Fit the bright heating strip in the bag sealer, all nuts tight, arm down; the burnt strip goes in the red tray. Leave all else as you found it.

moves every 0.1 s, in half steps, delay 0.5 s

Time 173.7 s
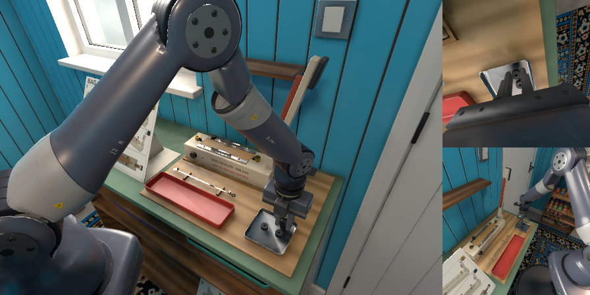C536 R535645356500600500583500444019e492517338

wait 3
R499502499500500500510
R499502499500500500509
hold
hold
R499496501
R499484501
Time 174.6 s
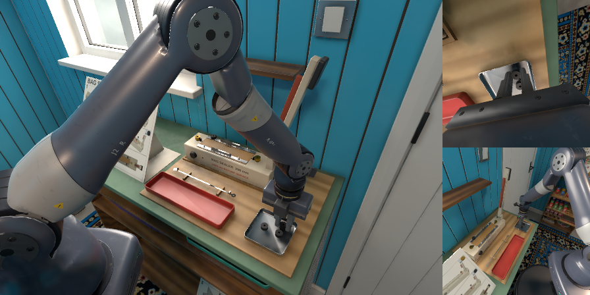C536 R535645356500600500583500444023e492517338

R497468503500504500500
R494454508500514500500
R487448518500524500500
R478450535500532500500
R470456553500538500500
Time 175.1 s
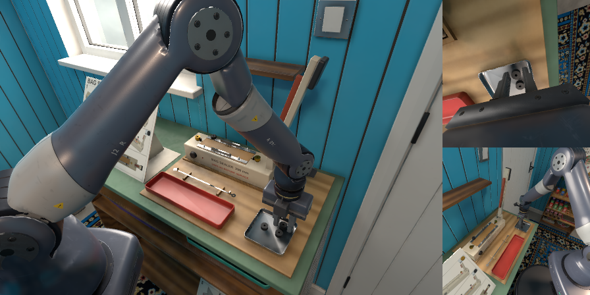C536 R535644357500600500583500444028e492516338

R461466569500544500500
R453474582500554500500
R446480592501564501500
R444484599503568500500
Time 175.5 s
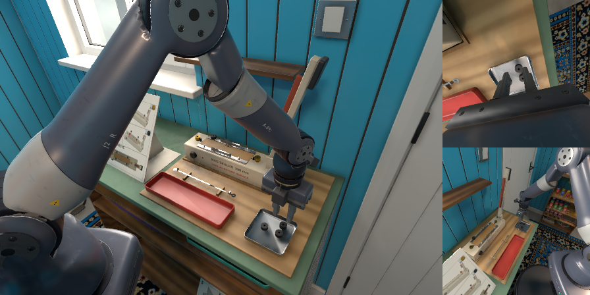C536 R534634360500600500574500433028e485508338

R443486600500572500500
R443486600500576500500
R443488600501576501500
R443488600501576501500
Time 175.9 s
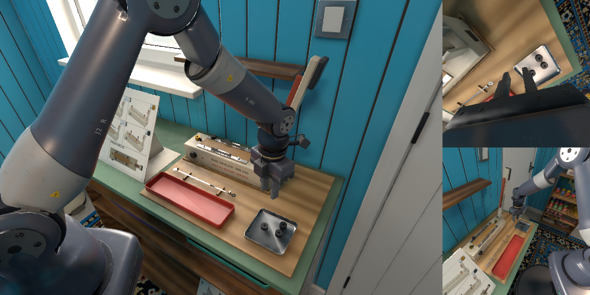C536 R525626376500600500545500411028e477505346

R444486599503574500500
R444486599501570499500
R444488599500568500500
R444492596503564500500
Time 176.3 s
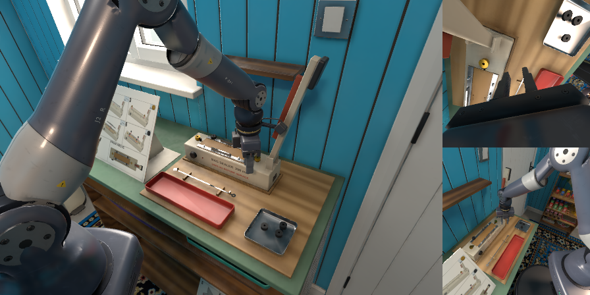C536 R512623399500600500491500400028e469506357

R449500586509552497500
R458510572510542496500
R473524550507530499500
R485534528503520500500
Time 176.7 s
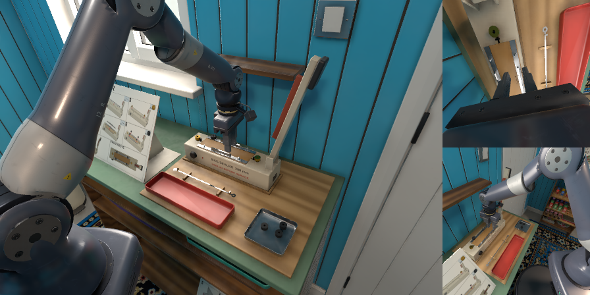C536 R500619421500600500440500420028e461510367

R491534511
R499526501
R500514497
R500504497
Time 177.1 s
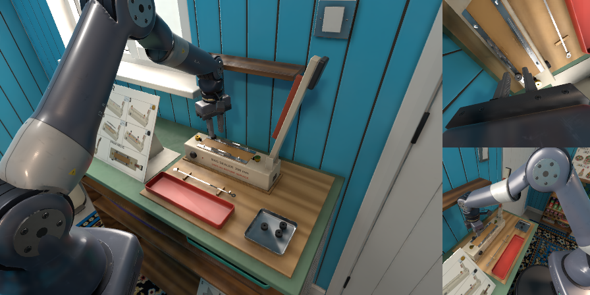C536 R490620439503600503415504448028e456516375

hold
hold
hold
R501500499500484500483
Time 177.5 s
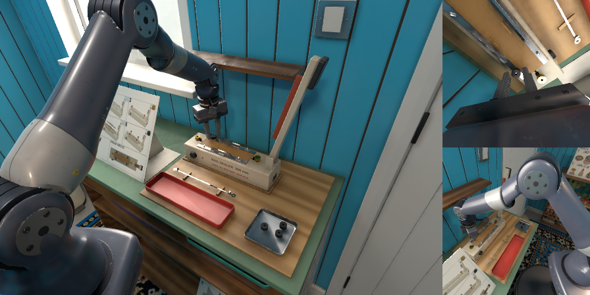C536 R488627442503600504412504453028e457519377

R500500497500460497500
R500502497499430496500
R500502497497406497500
R500502497496394496500
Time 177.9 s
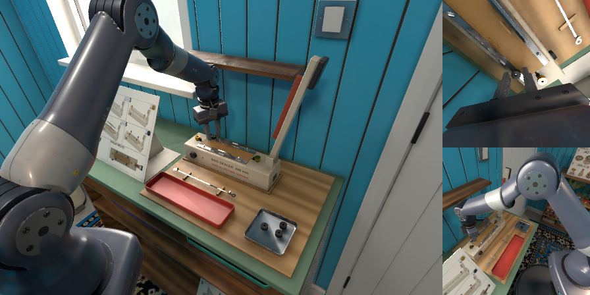C536 R488627442503600504412504453028e457519377

R500502497497392494500
R500502497497392494500
R500502497497392494500
R501502499497392494500
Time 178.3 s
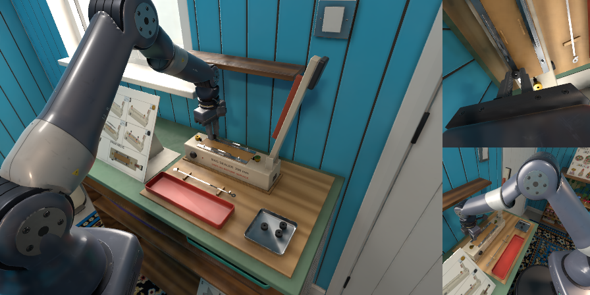C536 R488627442502600504445505417018e457519377

R501502499497392494500
R501502499497392494500
R500502500497392494500
R500502500496392496500
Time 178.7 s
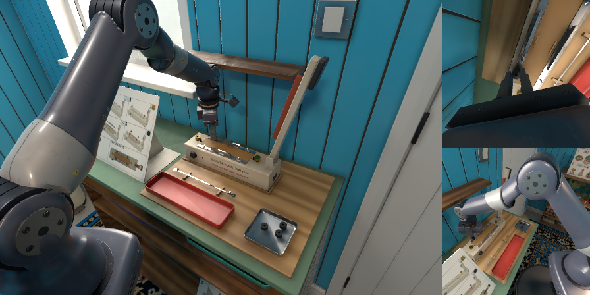C536 R488627442502600504524503403018e457519377

R500502500497394494500
R500502500497394494500
R500500500496392493500
R499500499497392491500
